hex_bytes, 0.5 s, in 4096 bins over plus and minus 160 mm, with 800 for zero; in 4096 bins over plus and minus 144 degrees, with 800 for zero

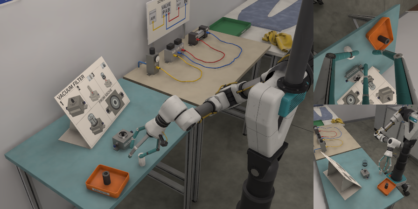R -119 981 1021, -57 82 2, -82 -57 5, 50, tips 0 -31 199, 27 15 200, -27 16 200. Camera 1079, -1 58 81, 100 3 0

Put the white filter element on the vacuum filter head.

71171174A7EE7FD7FEB6B800800800800800800800800800
